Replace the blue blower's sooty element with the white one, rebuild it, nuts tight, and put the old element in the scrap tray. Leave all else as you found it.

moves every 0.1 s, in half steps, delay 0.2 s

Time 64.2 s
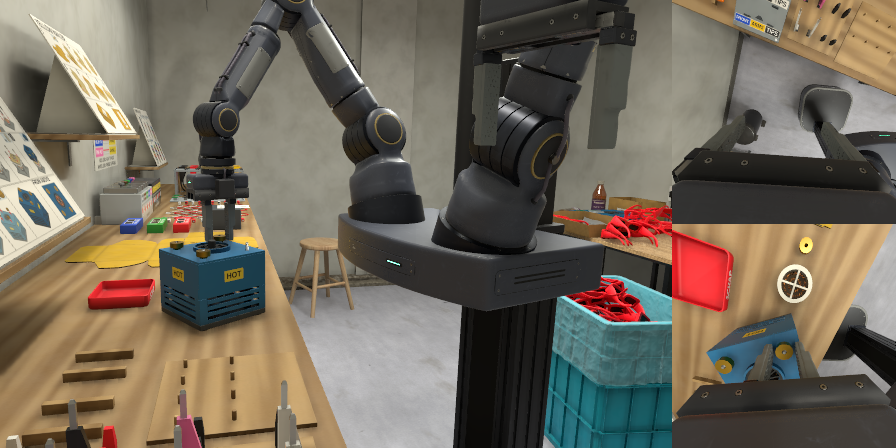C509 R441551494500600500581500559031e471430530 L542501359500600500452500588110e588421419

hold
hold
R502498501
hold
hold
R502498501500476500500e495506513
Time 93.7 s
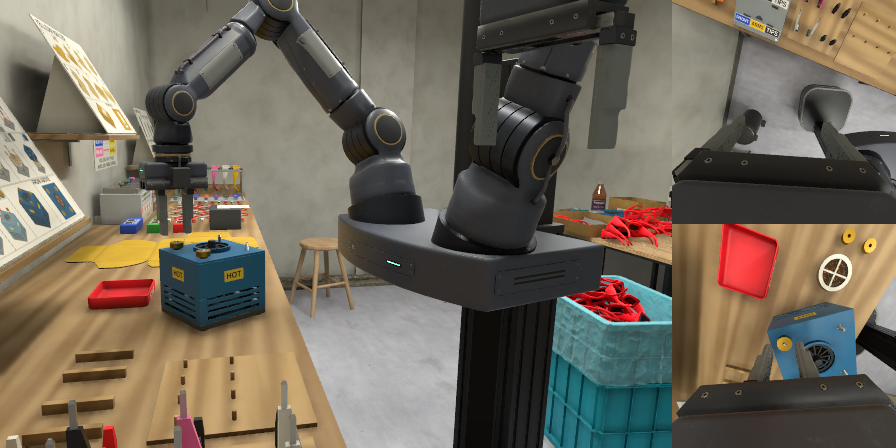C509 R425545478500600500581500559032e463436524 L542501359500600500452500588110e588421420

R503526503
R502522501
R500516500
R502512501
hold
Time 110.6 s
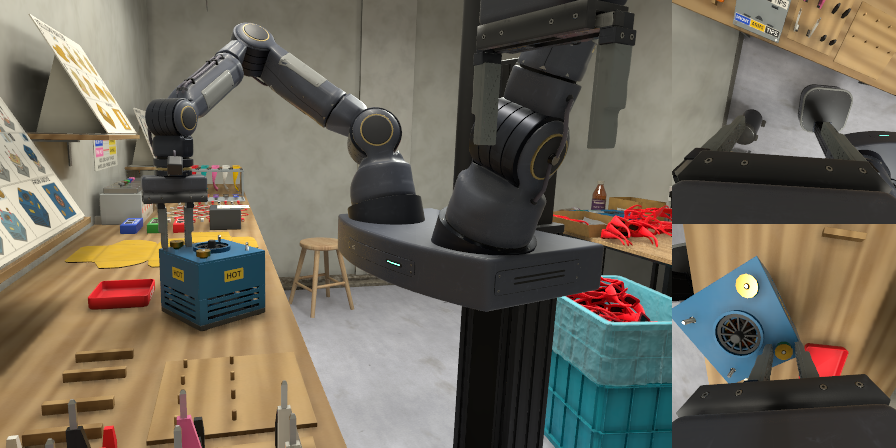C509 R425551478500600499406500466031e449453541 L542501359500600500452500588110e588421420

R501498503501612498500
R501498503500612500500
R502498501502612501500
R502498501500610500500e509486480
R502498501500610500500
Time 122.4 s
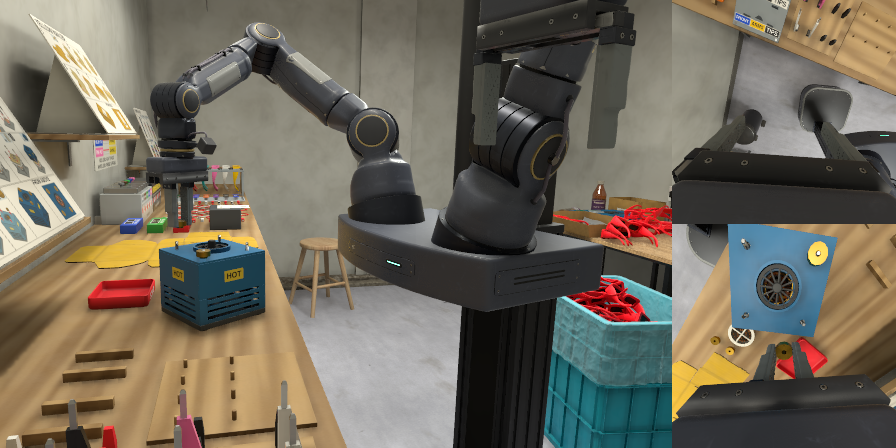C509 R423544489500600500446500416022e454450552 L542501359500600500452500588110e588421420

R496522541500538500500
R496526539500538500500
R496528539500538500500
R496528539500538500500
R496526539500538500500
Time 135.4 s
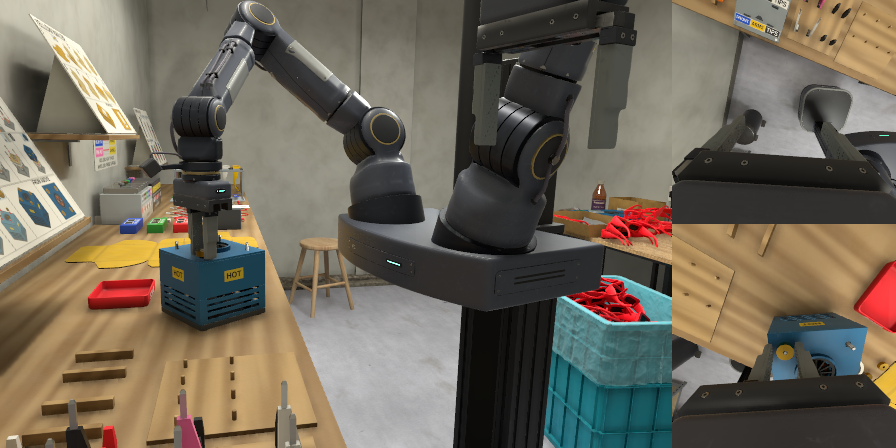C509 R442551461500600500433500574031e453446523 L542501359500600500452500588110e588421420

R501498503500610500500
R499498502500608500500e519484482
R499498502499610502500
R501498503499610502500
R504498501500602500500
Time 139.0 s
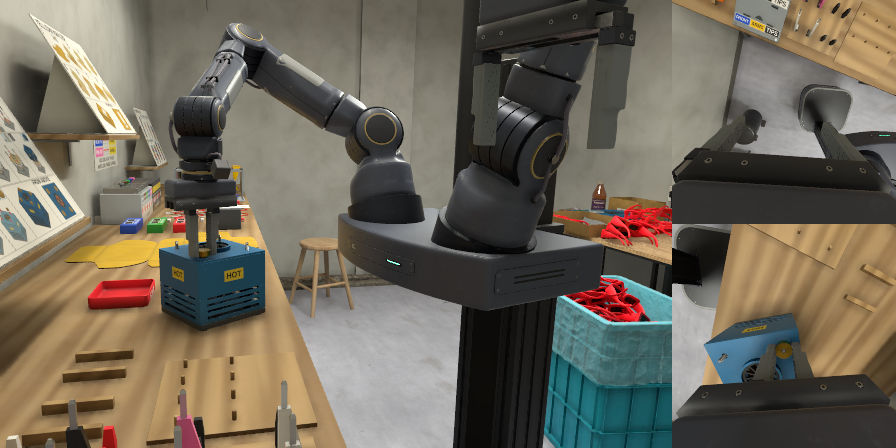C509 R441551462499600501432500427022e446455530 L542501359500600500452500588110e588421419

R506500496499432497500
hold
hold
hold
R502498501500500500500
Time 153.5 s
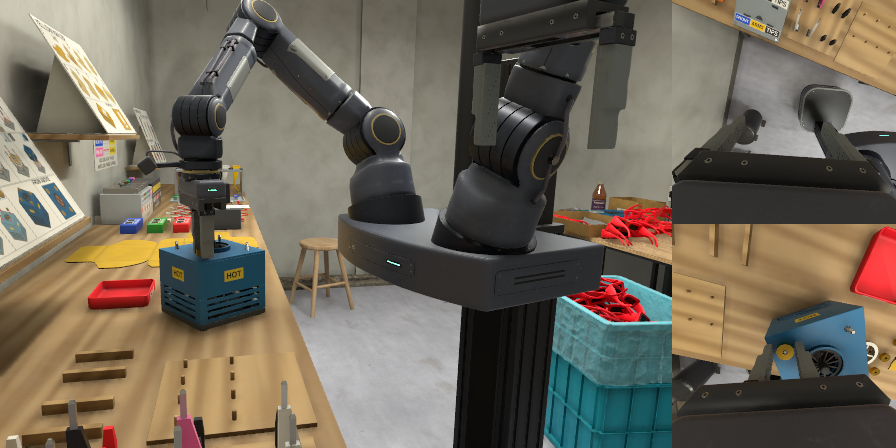C509 R442551461500600500454500589031e455444522 L542501359500600500452500588110e588421420

R501498503500610500500
R502498501500612500500e520484480
R501498503500610500500
R501498503500592500500
R502498501499554502500
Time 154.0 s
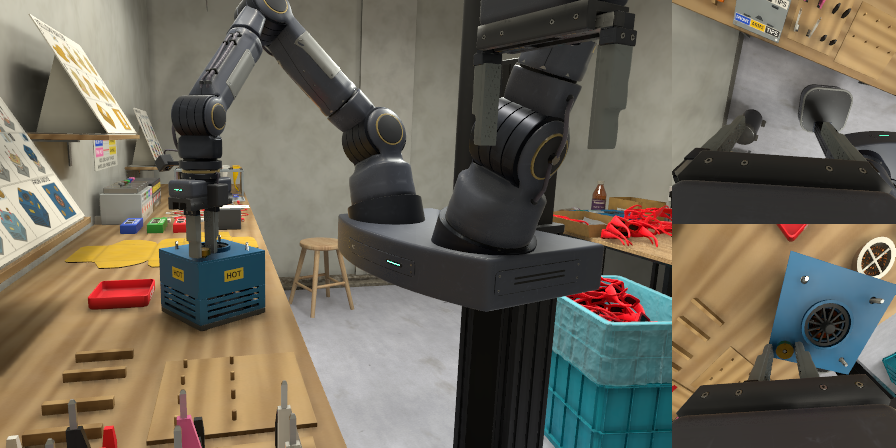C509 R442551461500600500549500587031e460440516 L542501359500600500452500588110e588421420

R502498501
hold
hold
R501500503500500500479
hold
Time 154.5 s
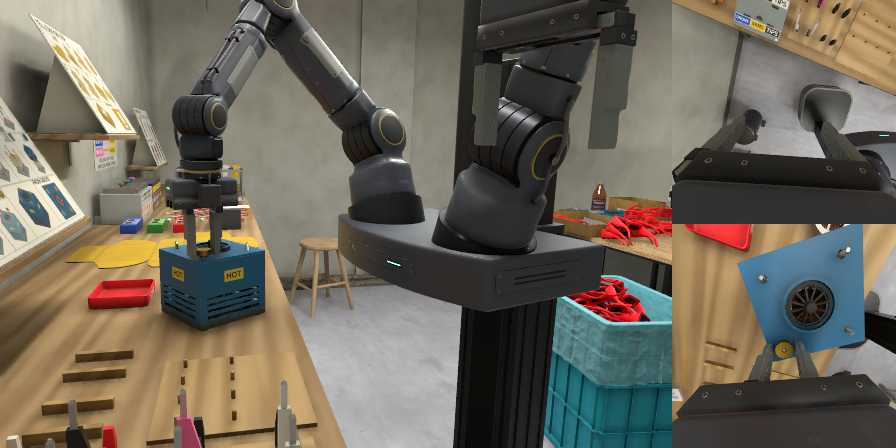C509 R442551461500600500581500559031e463438513 L542501359500600500452500588110e588421420

hold
R501498503
hold
hold
R499498502500496500500
R499498502500464500500
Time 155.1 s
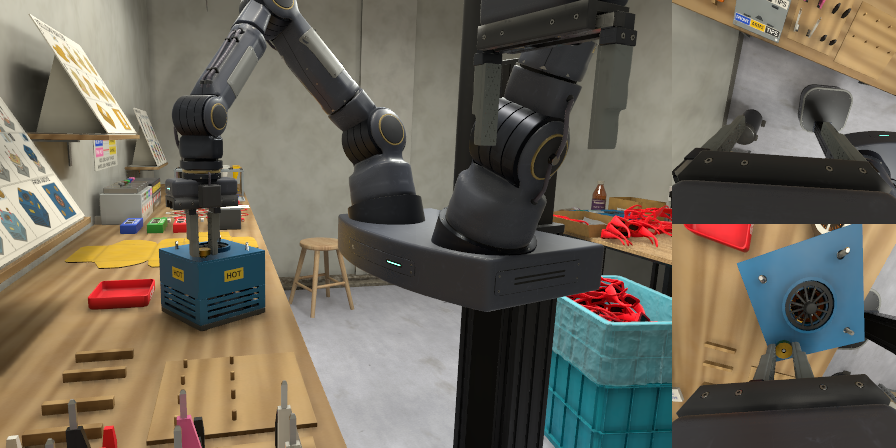C509 R442551461500600500581500559022e463438513 L542501359500600500452500588110e588421420

R499498502500424500500
R499498502500396500500e473518527
R499498502500388500500
R500498500500388500500
R498498499500386500500
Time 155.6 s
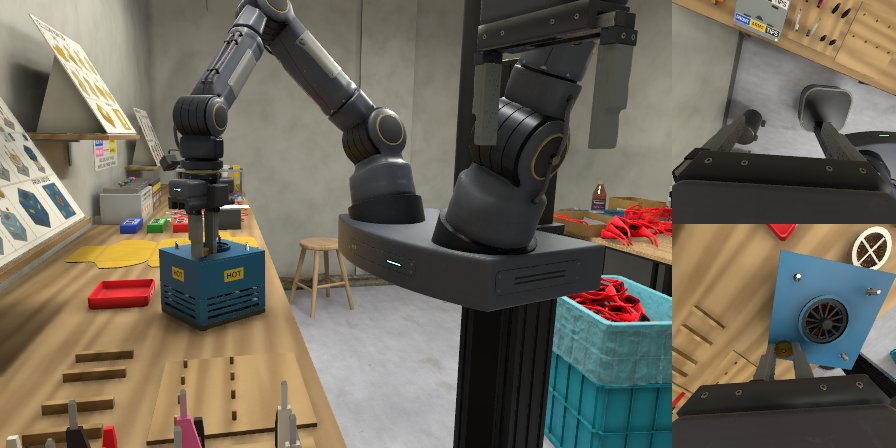C509 R442551462500600500539500592022e460439516 L542501359500600500452500588110e588421420

R498498499500386500500
R499498497500390500500e477524523
R499498497498390499500
R499498497498388499500
R499498496497386501500
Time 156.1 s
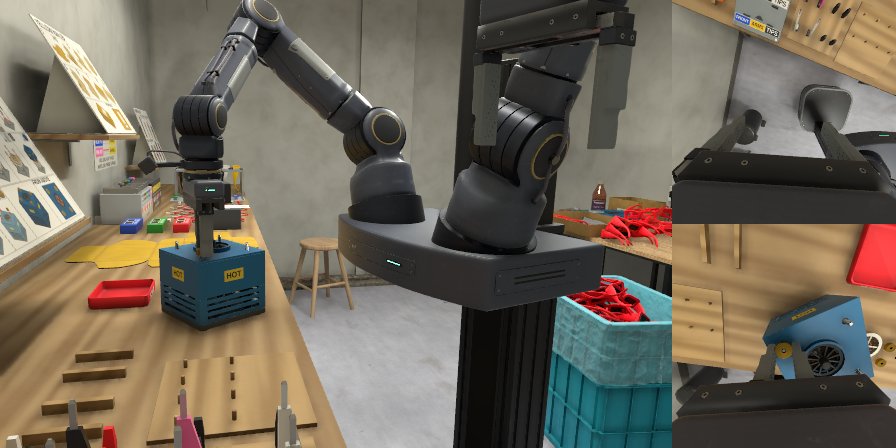C509 R442551462500600501446500584022e455444522 L542501359500600500452500588110e588421419

R499498496497386501500
R500498494498386499500e478528520
R502498494498386499500
R502498494498388499500
R502500494496386499500
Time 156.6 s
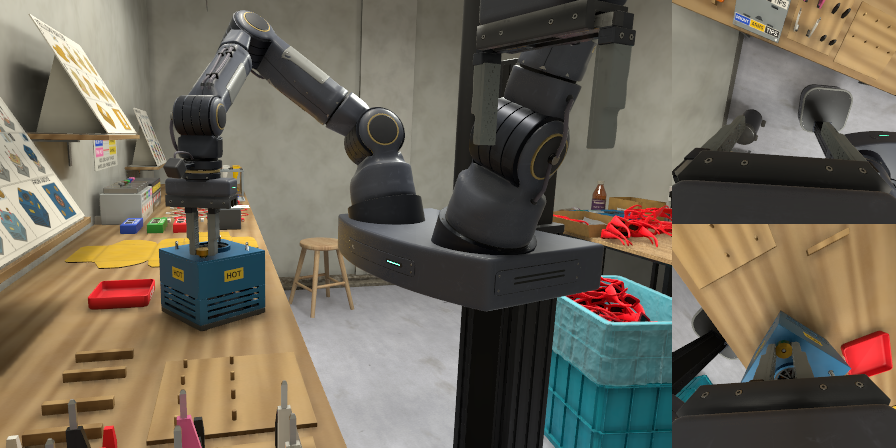C509 R442551462500600501400500501022e450450527 L542501359500600500452500588110e588421419

R504500495496386499500e481530518
R504500495498388499500
R506500496498388499500
R506498496498390499500e484530514
R506496496498422499500
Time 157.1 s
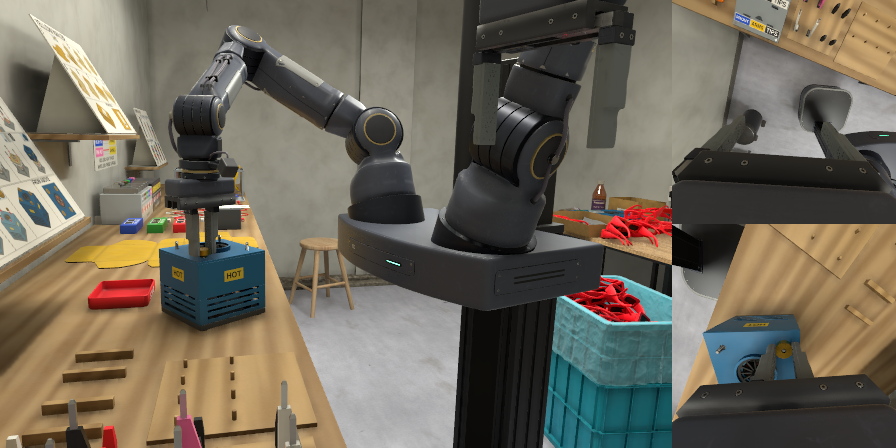C509 R441551462500600501444500417022e446456531 L542501359500600500452500588110e588421420

R507492498498464499500
R507492498
hold
hold
R504478499
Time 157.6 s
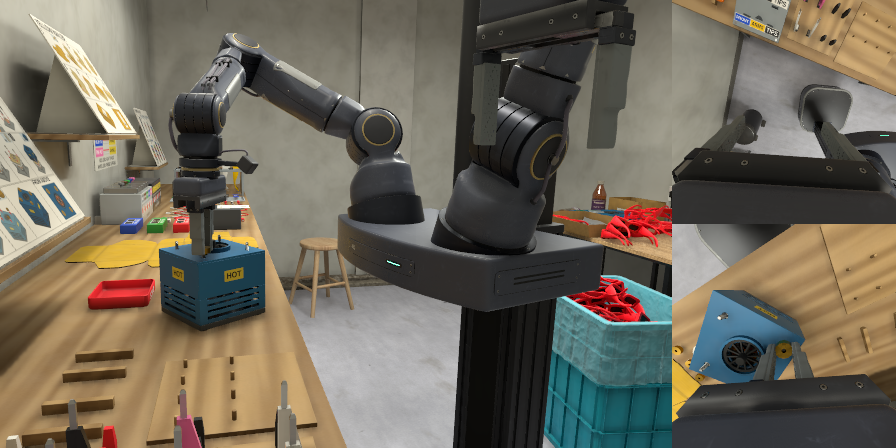C509 R441550462499600500485500401022e444459533 L542501359500600500452500588110e588421420

R504460501501502498500
R495458513501512498500
R485472524500524500500
R474486537500532500500
R470494542500536500500
R469498544500538500500
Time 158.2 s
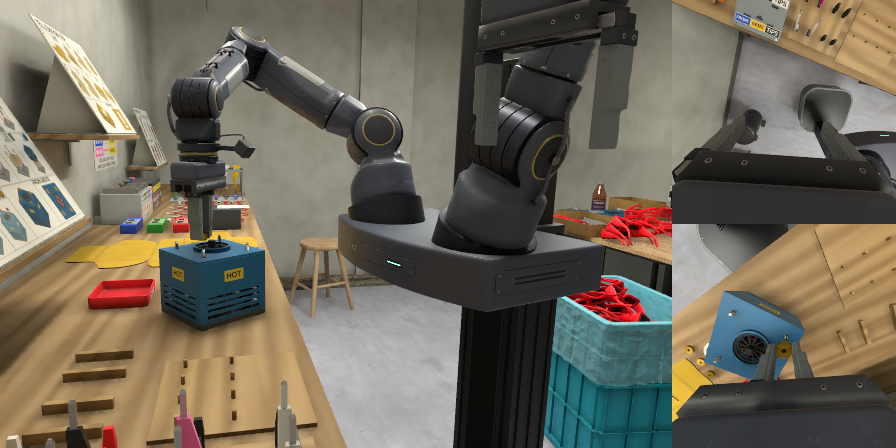C509 R440543464500600500477500403022e447455536 L542501359500600500452500588110e588421420

R471500545500540500500
R471500545500540500500e510494531
R469498544500540500500
R469500544500540500500
R469502544500538500500
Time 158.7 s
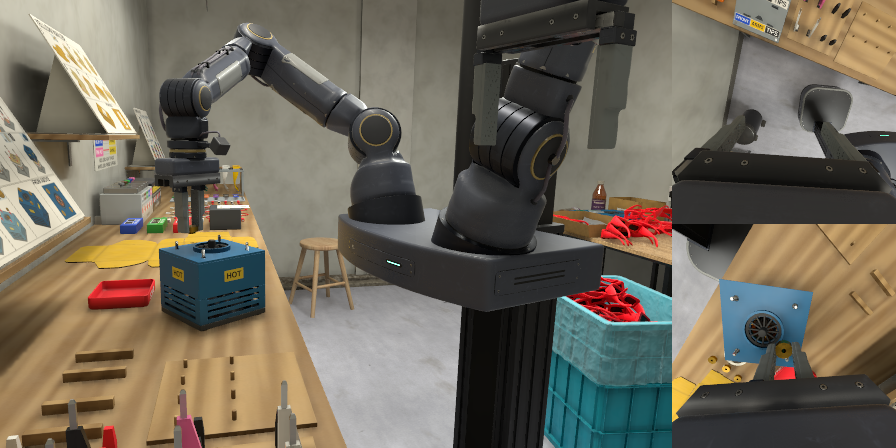C509 R432543475500600500446500416022e450452544 L542501359500600500452500588110e588421420

R470502542500538500500
R472506543500538500500
R472510543500538500500
R469514544499538502500
R469520544500540500500
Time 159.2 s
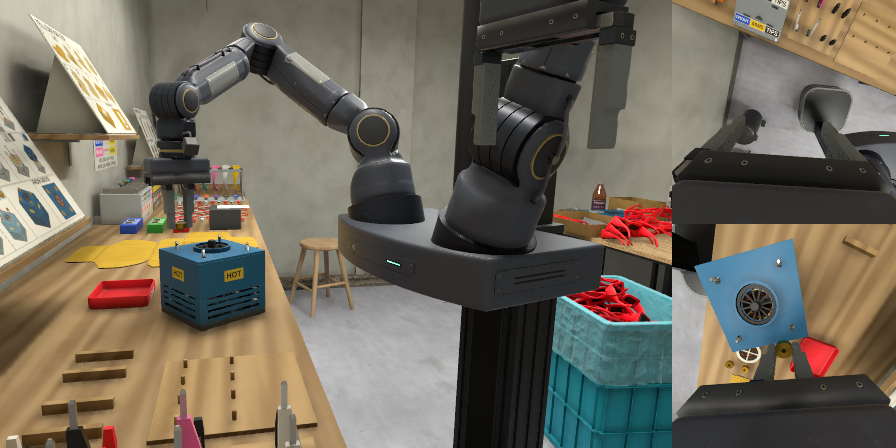C509 R424544485501600500420500440022e453451550 L542501359500600500452500588110e588421420

R468528546502540501500
R469532544500538500500e493518514
R468536546500538500500e492520516
R469538544500540500500e490522516
R470538542499540502500
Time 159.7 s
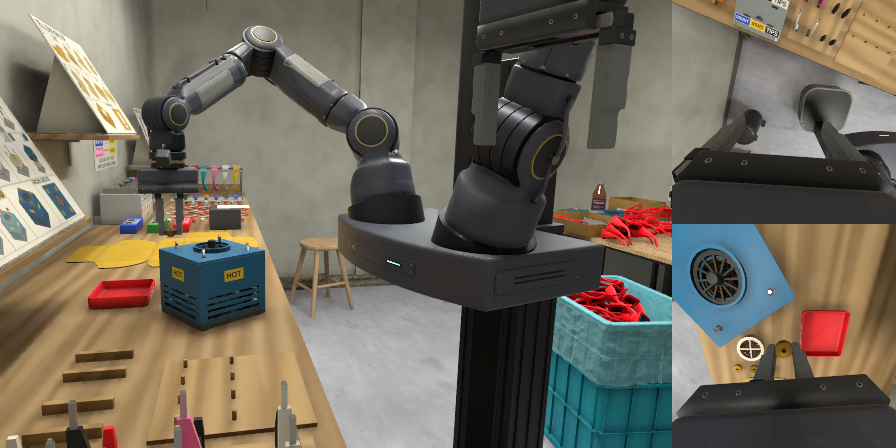C509 R415550496500600500404500470022e453452553 L542501359500600500452500588110e588421420

R471538545501540503500
R471538545500538500500
R470536542500538500500
R470536542500538500500
R470538542500538500500
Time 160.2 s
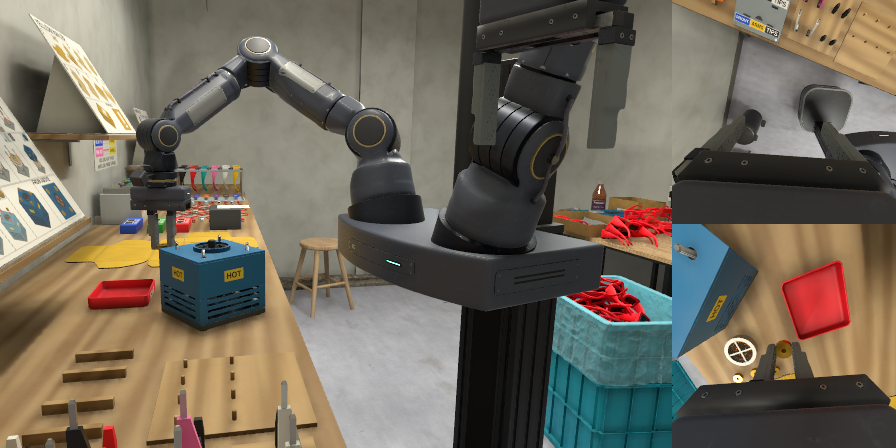C509 R407560508500600500400500506022e450458556 L542501359500600500452500588110e588421420

R470538542500538500500
R470540542500540500500
R473538539501538503500
R481538529501528503500
R489536519500516500500
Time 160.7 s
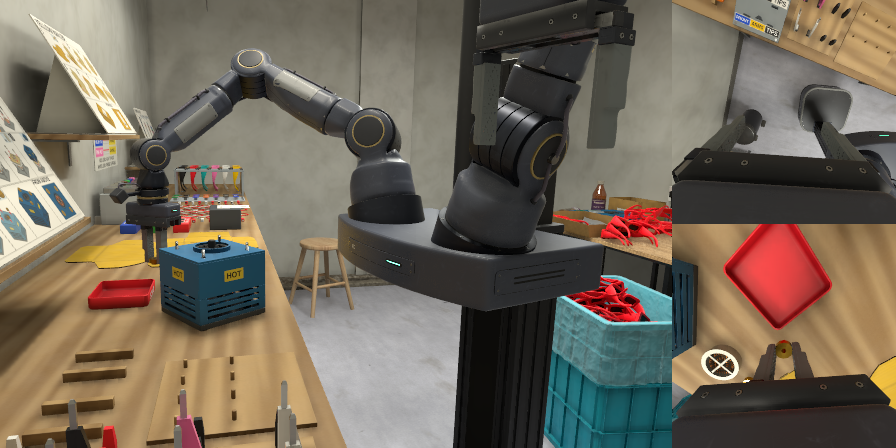C509 R399571518501600500408501539022e447464558 L542501359500600500452500588110e588421420

R494536511500508500500
R499534504
R502526501e492524504
R502518501e496518505
hold
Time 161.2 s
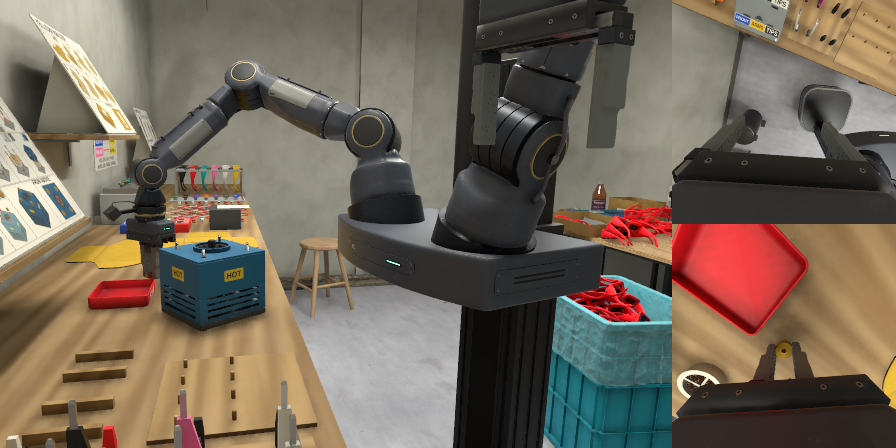C509 R395580523500600500415500552022e444471557 L542501359500600500452500588110e588421420

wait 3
R503500499500500500513
hold
hold
R502500501
hold
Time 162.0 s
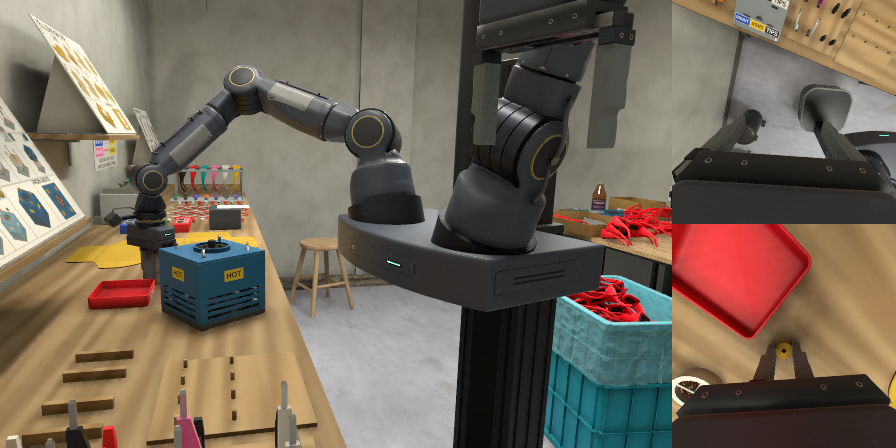C509 R395583523500600500415500552022e444473558 L542501359500600500452500588110e588421420

hold
R502494501
R502480501
R503462499
R508446495
R516438486
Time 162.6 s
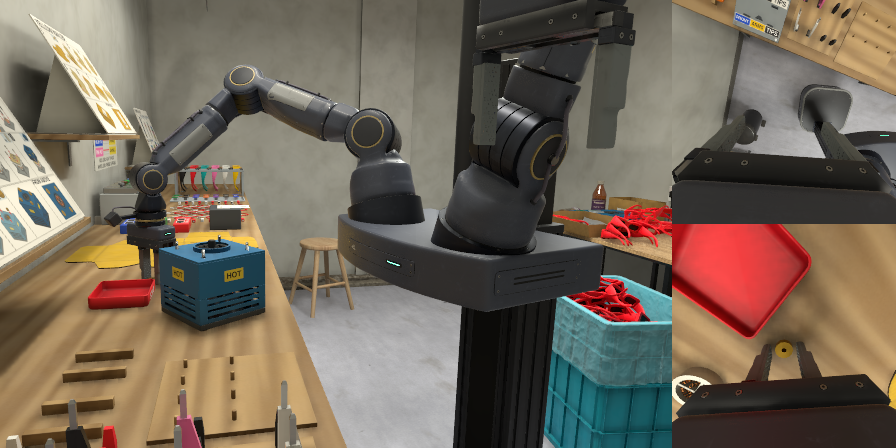C509 R395582523500600500415500552035e444472558 L542501359500600500452500588110e588421420

R527430473500504500500
R536418464500506500540
R545412459500506500540
R548412456498506499540
R551418453498506499540e535446491
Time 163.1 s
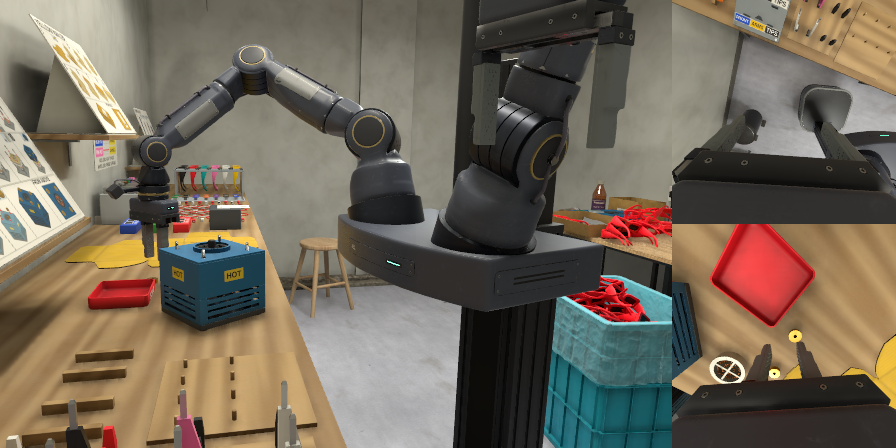C509 R400565518500600500416500554035e450460557 L542501359500600500452500588110e588421420

R553426447500506500539e532452488
R562442440501508498500
R570460430501510498500
R575480427500510500500
R578492426500510500500
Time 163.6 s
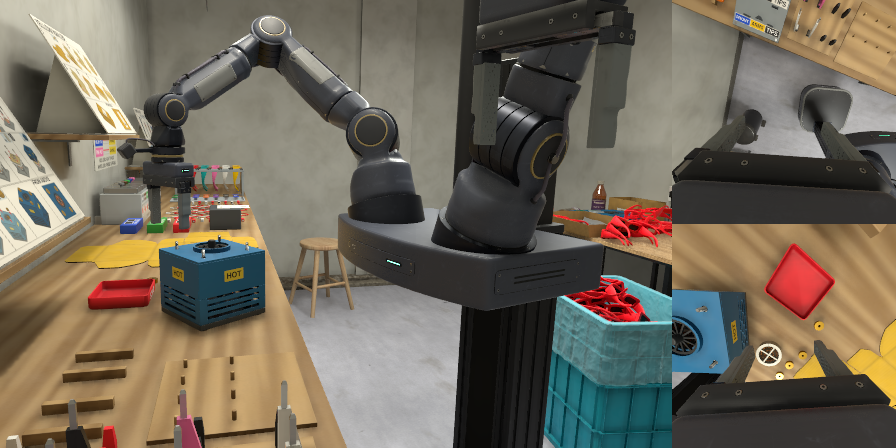C509 R414546505500600500419500559089e459445554 L542501359500600500452500588110e588421419

R580498425498510499500
R575500427498510499500
R565500438500508500500e493498466
R552500451500506500500
R532500469499504497500
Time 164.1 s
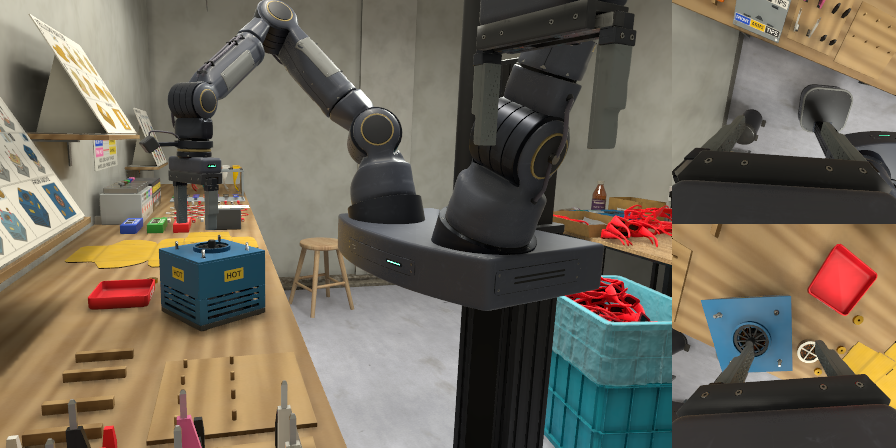C509 R433543486500600500425500566089e461439544 L542501359500600500452500588110e588421419

R519498483
R509498493
hold
hold
hold
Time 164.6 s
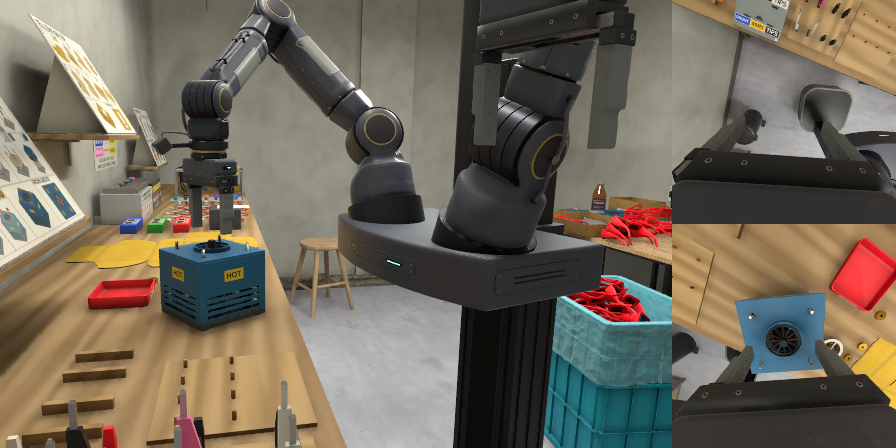C509 R441543478500600500427500568089e460439539 L542501359500600500452500588110e588421420

R502514501
R504530499499502502500
R504538501
R502532501
R501522503
R502514501
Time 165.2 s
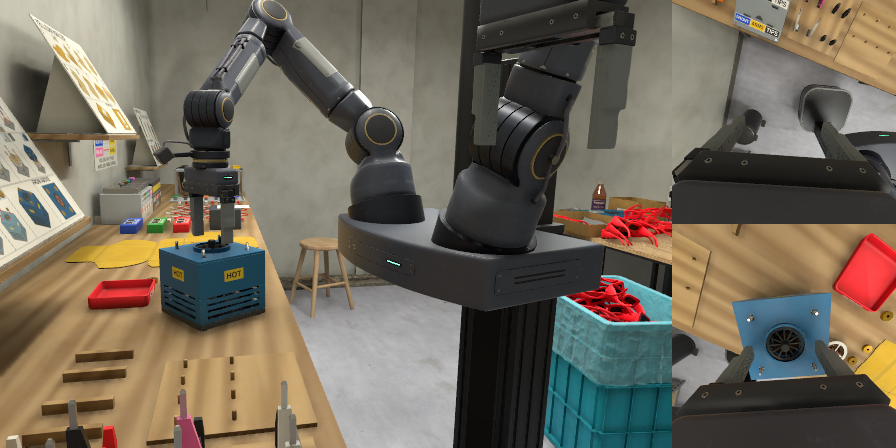C509 R441548478500600500428500569089e458441537 L542501359500600500452500588110e588421420

hold
hold
hold
R501500503500500500467
hold
hold
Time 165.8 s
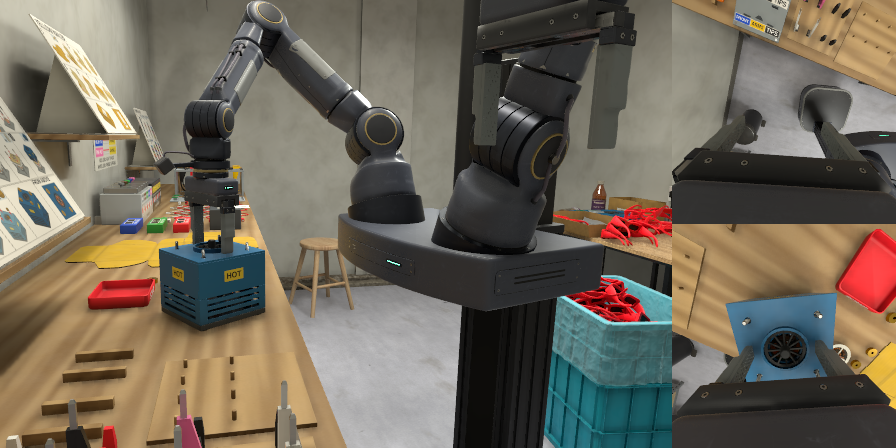C509 R441552478500600500428500569089e456443536 L542501359500600500452500588110e588421420

hold
hold
hold
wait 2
R502480501
R502460501
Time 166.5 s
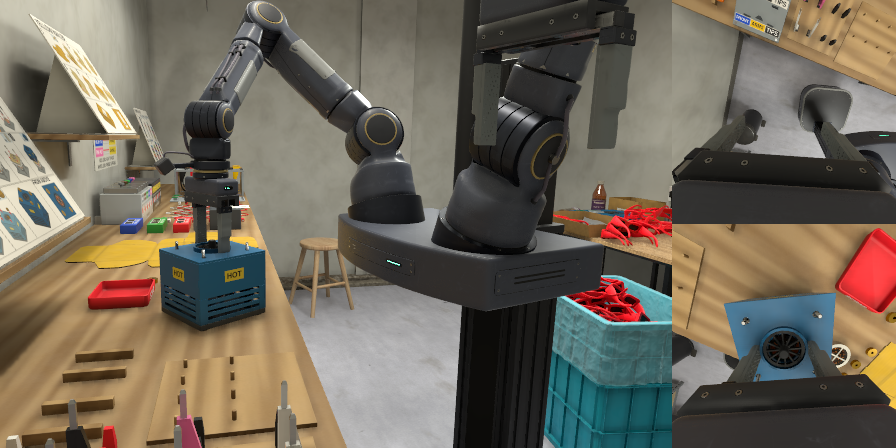C509 R441552478500600500428500569068e456443536 L542501359500600500452500588110e588421420

R500444500
R502440501
R500438500
R502442501
R501442503
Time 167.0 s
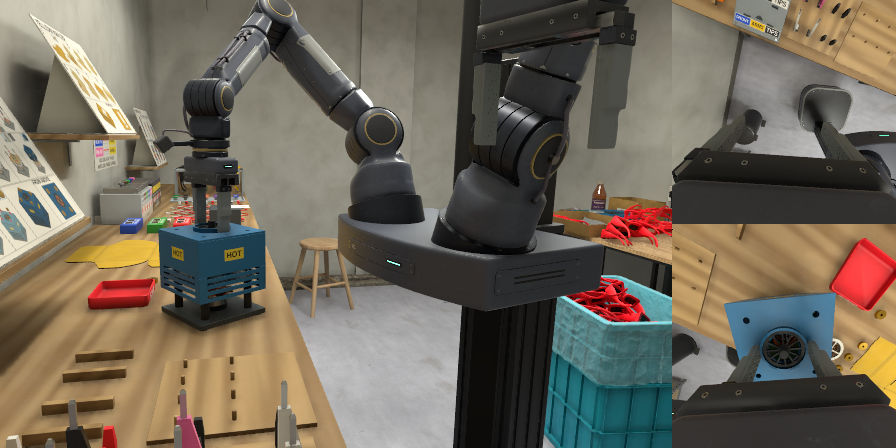C509 R441541478500600500428500569068e461439539 L542501359500600500452500588110e588421420

R501440503
R502440501e521486514
R502444501e519490513
R499444502
R500444506
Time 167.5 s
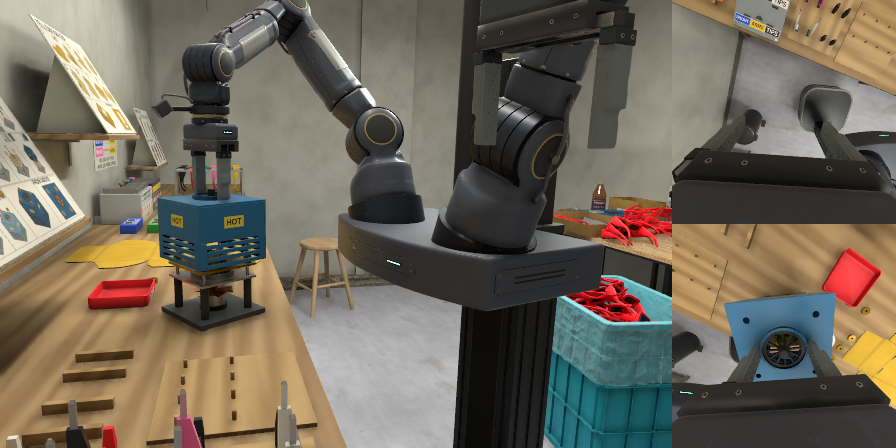C509 R442527478500600500427500569068e468433542 L542501359500600500452500588110e588421420

R494452521
R487464542
R478482573
R470492595
R467498607
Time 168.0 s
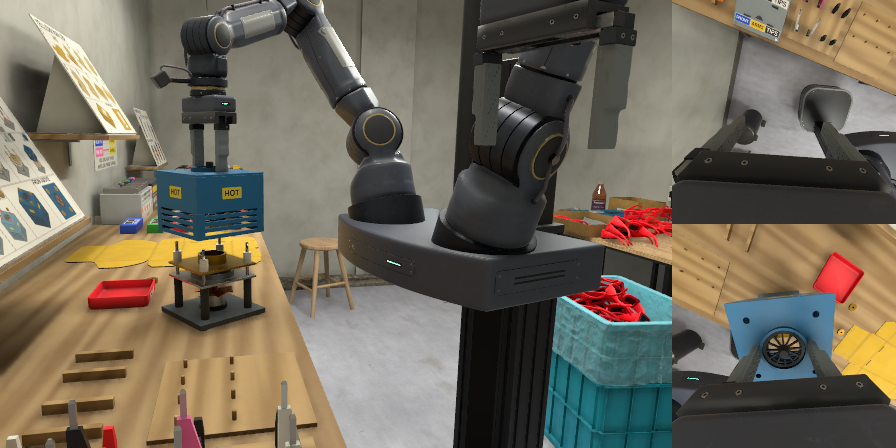C509 R439515483500600499427500569068e475430547 L542501359500600500452500588110e588421420

R467498607
R467500607502500501500
R465504609
R467514603
R469524602
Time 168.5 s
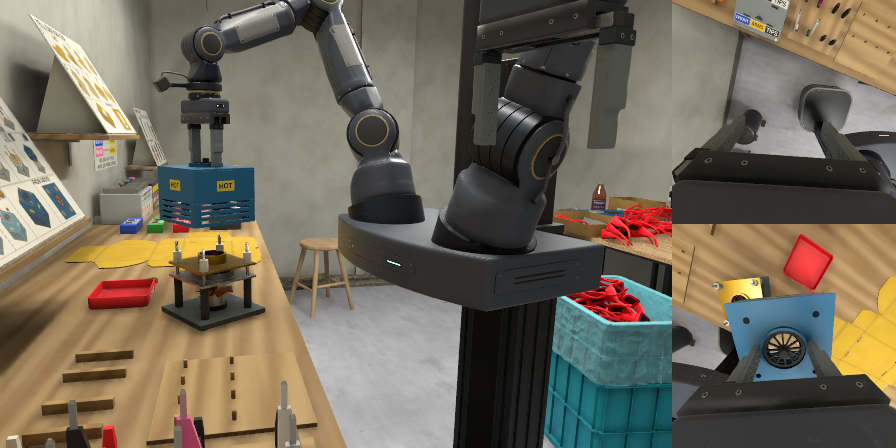C509 R430516510500600500427500569068e486426555 L542501359500600500452500588110e588421419

R470538600
R470546600
R470550593e475522527
R470550593
R472550594
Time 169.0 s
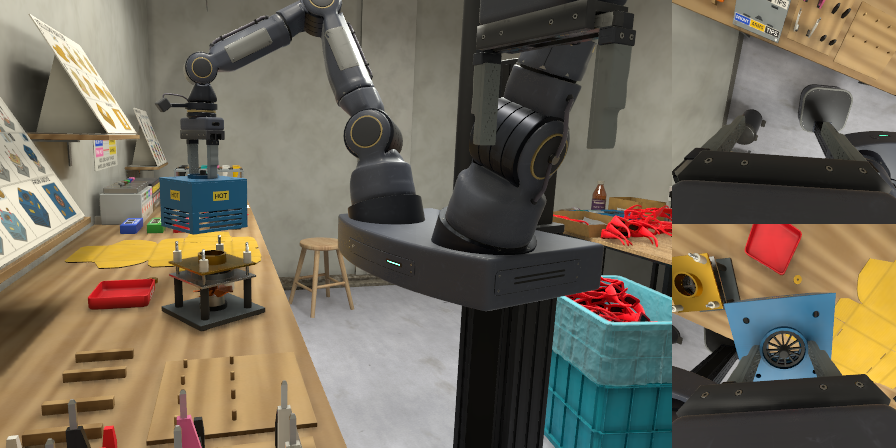C509 R422525536500600500427500569068e487427558 L542501359500600500452500588110e588421419

R472550594
R470550593
R472550590
R477544575
R485538554
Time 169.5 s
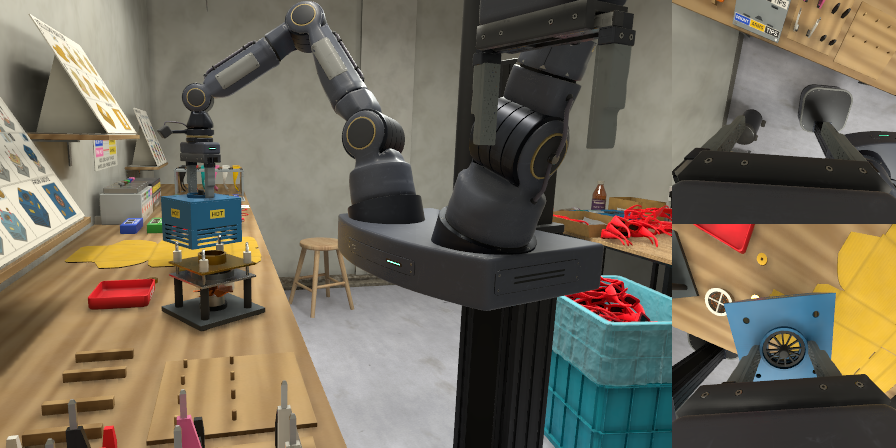C509 R413539560500600500427500569068e479435566 L542501359500600500452500588110e588421419

R493534531
R498534516
R501532504
R501530503
R503524499
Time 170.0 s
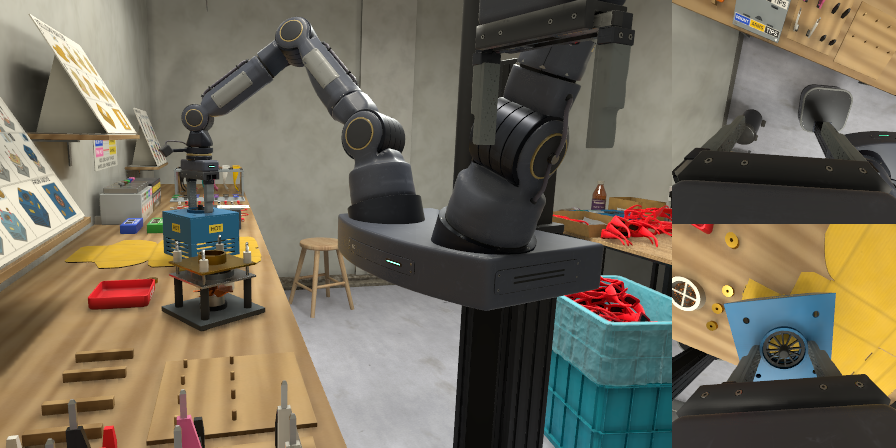C509 R410550570500600500427500569068e473443571 L542501360500600500452500588110e588421419

R503516499
R503506499
hold
hold
R503500499500500500520
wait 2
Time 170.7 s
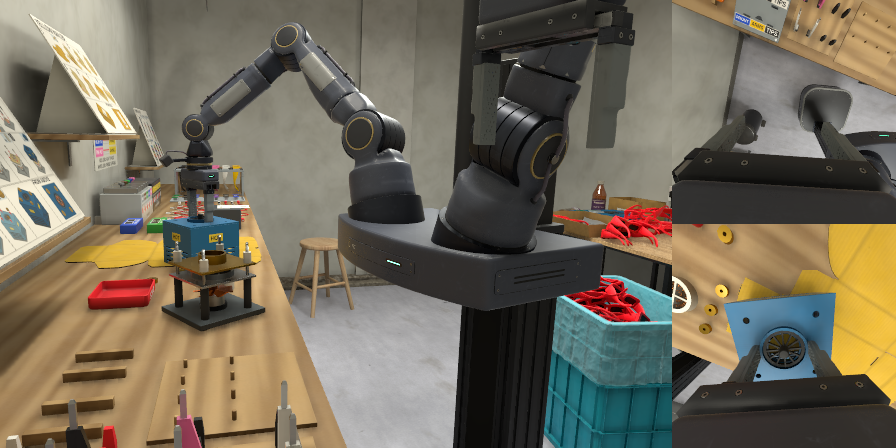C509 R410555570500600500428500569068e470446572 L542501360500600500452500588110e588421419

hold
R502498501
hold
R502488501
R502470501
R509458488
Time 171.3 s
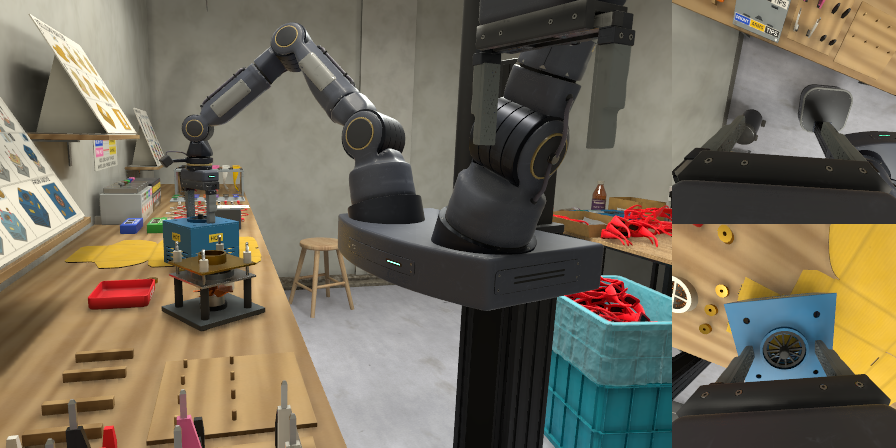C509 R410555570500600500427500569088e470446572 L542501360500600500452500588110e588421419

R518460468
R531472443
R541482421e523470478
R551490408500500500460
R553492400500500500460
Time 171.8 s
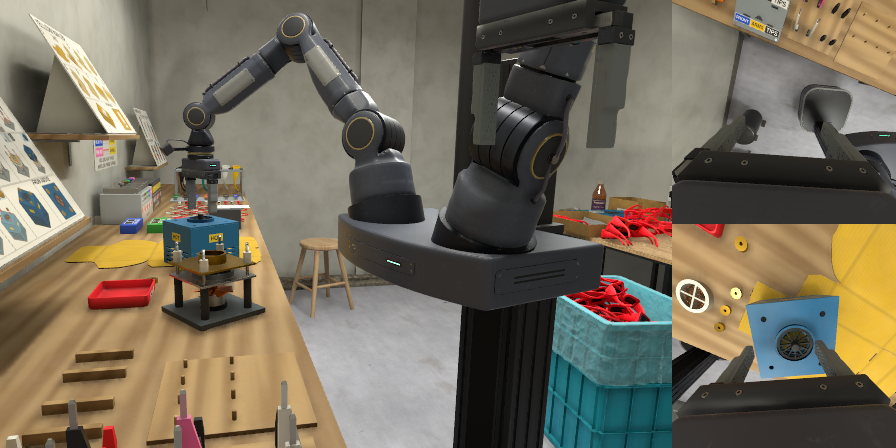C509 R413547564500600500427500569088e475440569 L542501360500600500452500588110e588421419

R553492402500500500460
R551492401
R552492404498500499460
R552492404498500499460
R553492402498500499472
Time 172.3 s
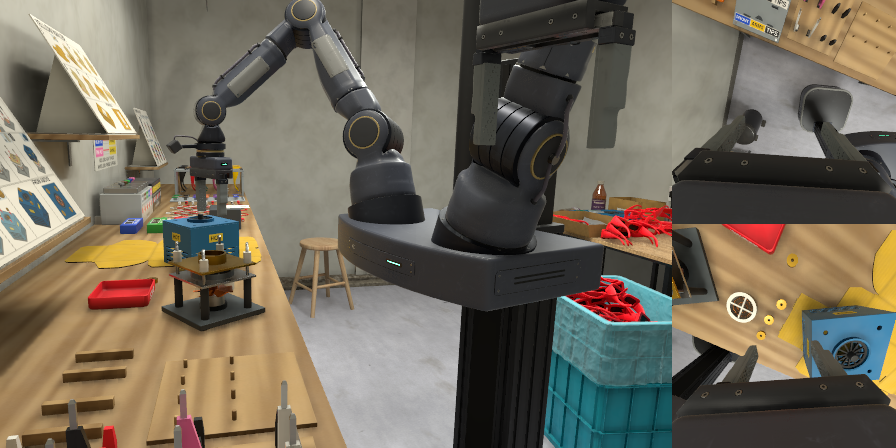C509 R425545542500600500428499569076e479433562 L542501359500600500452500588110e588421419

R551492401
R550492403
R551492401e481502476
R553492400
R551494406
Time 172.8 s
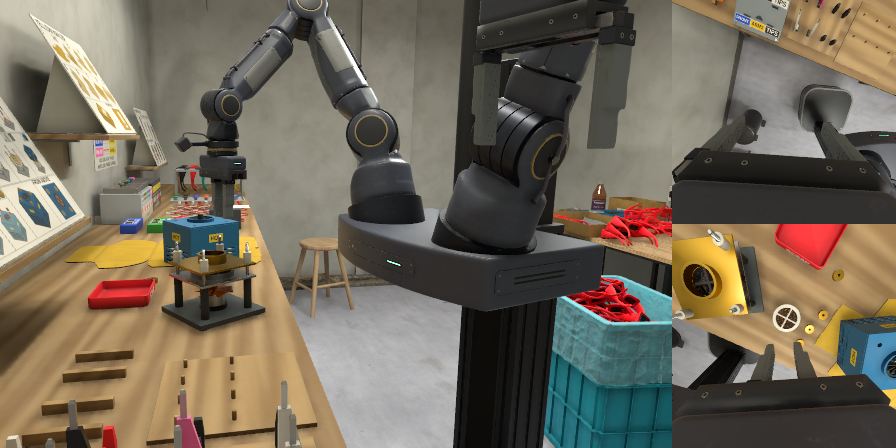C509 R439543515500600500428500569027e478430555 L542501359500600500452500588110e588421419

R551496406
R549504405
R545512416
R537518433
R525518456
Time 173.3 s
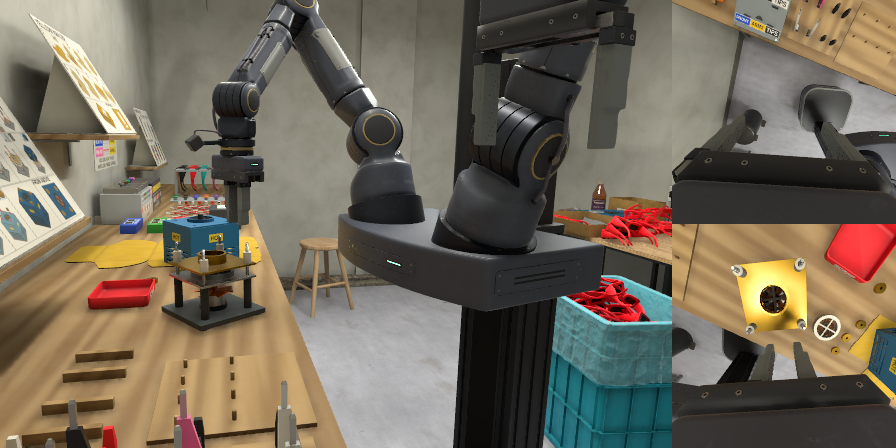C509 R452543490500600500428500569027e471432545 L542501359500600500452500588110e588421419

R514512473
R506506489
R503502497
hold
hold
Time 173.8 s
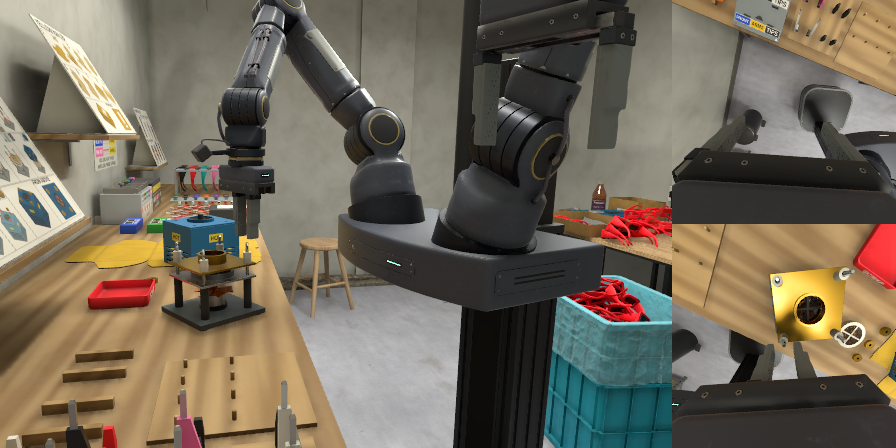C509 R457546478500600500428500569027e465434535 L542501359500600500452500588110e588421420

hold
R501518503
R501536503
R501544503e469524480
R502538501e472522483
R504530501500500500500e482518485
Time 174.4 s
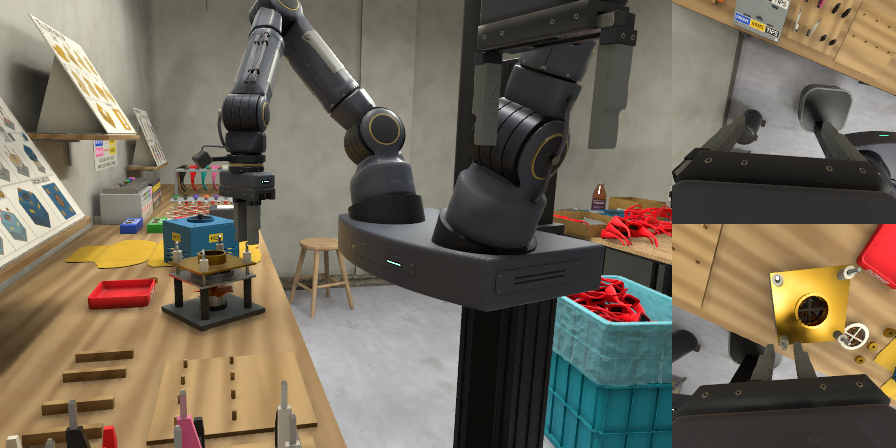C509 R457550478500600500428500569027e463436533 L542501359500600500452500588110e588421419

R503518503
R501508503
hold
hold
R502500501500500500473
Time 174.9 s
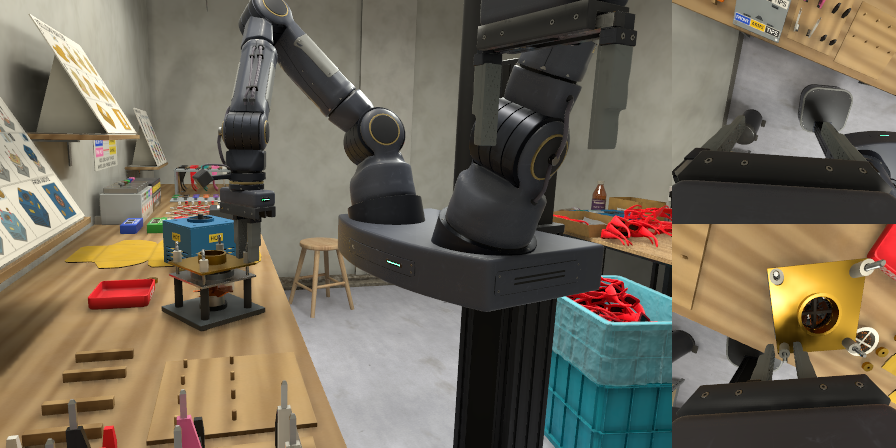C509 R458557478500600500427500569027e459440530 L542501359500600500452500588110e588421420

hold
hold
hold
hold
hold
hold
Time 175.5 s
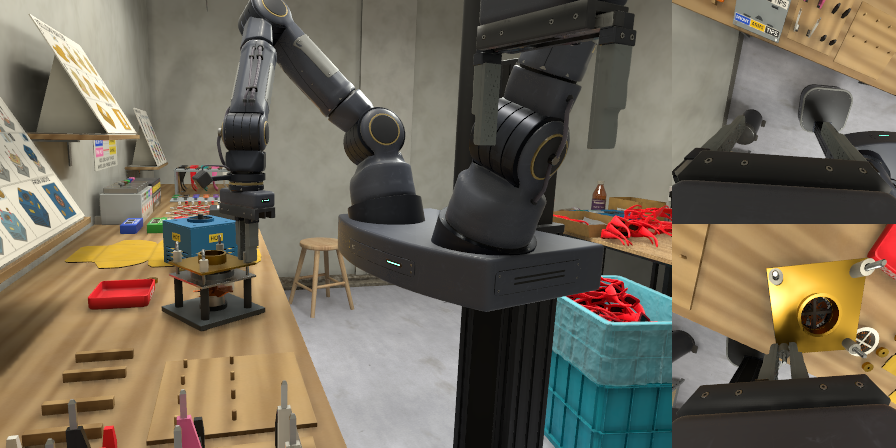C509 R457557478500600500427500569014e459440530 L542501359500600500452500588110e588421420

hold
R502478501
R502458501
R502446501
R499446504
R482454515
R459468530
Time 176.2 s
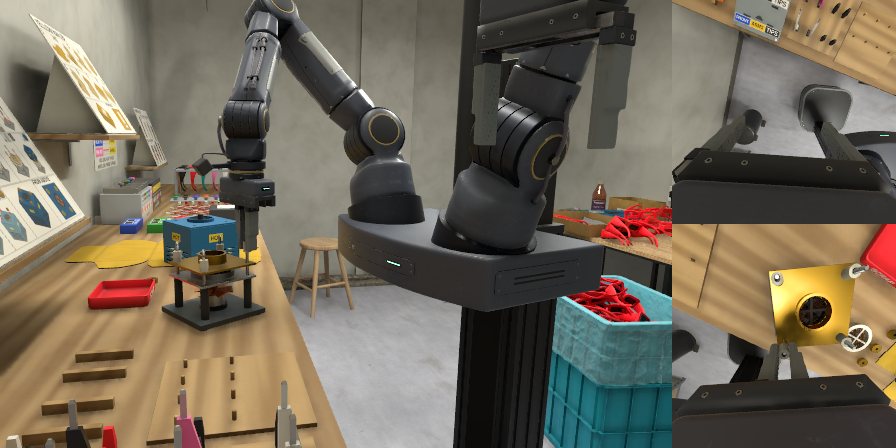C509 R458551478500600500427500569014e463436534 L542501359500600500452500588110e588421420

R436484547
R421494561
R412498568
R412500568e491516537
R409506569e483522534
